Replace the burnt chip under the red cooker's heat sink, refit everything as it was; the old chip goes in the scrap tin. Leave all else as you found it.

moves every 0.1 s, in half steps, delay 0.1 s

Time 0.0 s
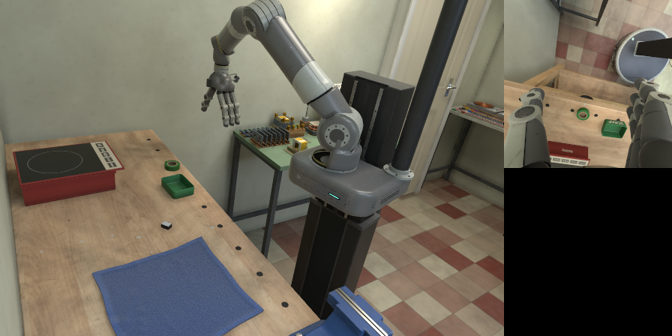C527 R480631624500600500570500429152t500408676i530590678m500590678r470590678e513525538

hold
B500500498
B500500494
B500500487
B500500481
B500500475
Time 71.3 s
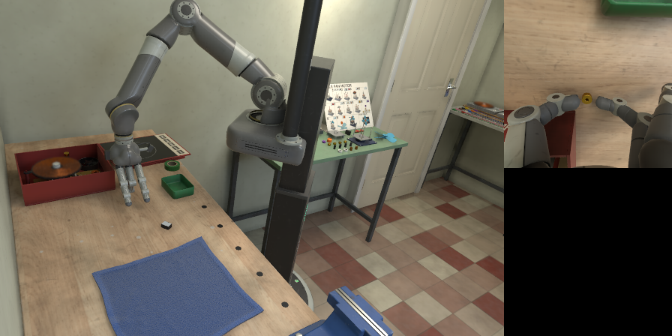C527 R410679537503600496555495417025t500474658i530624658m500523660r470623658e447538596

R500452500t500488501m500512501
R502426501
R500410500500504500500t500496501r500503497
R492404504501524498500
R483414506501546498500
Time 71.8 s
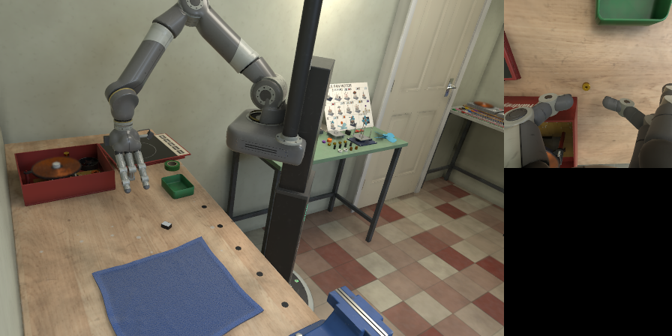C527 R410664537503600495554495416049t500463659i530624657m500535661r470623659e454529598

R471446511501570498500
R465480515501590498500
R460496515501596498500e502496482
R460500515502596501500e499498480
R462500516502596501500
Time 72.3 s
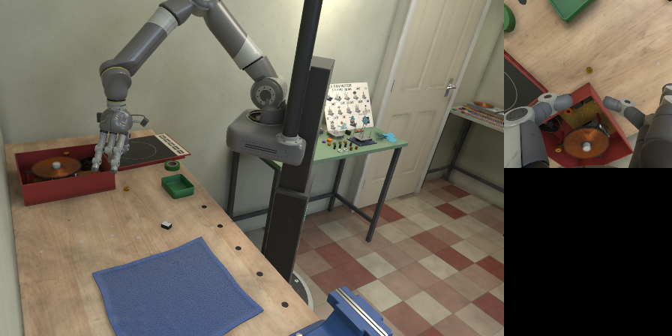C527 R402651540501600495487495401050t500463659i530624657m500535661r470622659e460521596

R463498514502596501500
R463500514502596501500
R462500516500598500500
R462500516500598500500
R462500516500596500500
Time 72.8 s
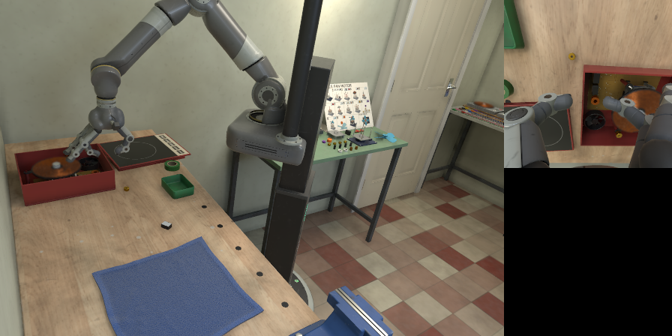C527 R392651545497600498412496452050t500463659i530624657m500535661r470622659e460521588

R463500514500596500500
R463500514500598500500
R462500516500596500500
R462500516500596500500
R460498515500598500500e485520477
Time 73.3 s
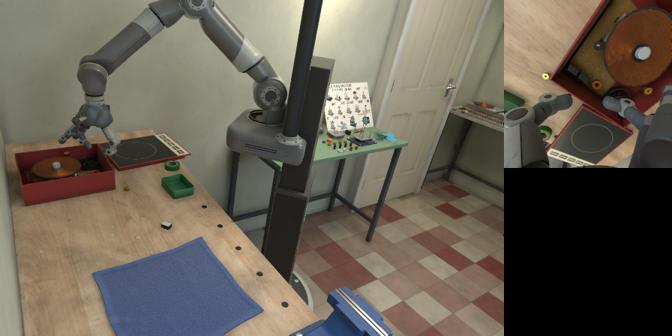C527 R381651549498600500410498543050t500463659i530624657m500535661r470622659e457524579

R460498515500596500500e484522479
R462500516500596500500e483524477
R463500514500596500500
R462502516500596500500
R460500517500598500500
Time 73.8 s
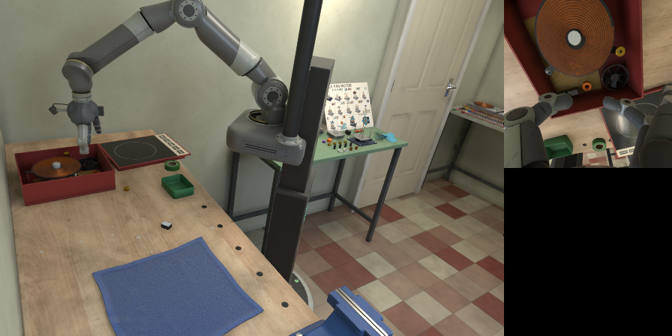C527 R370651553500600502482498598050t500463659i530624657m500535661r470622659e452531573

R460500515499598502500
R463500514499596502500
R462500516499596502500
R462500518499596502500
R462500518499596502500
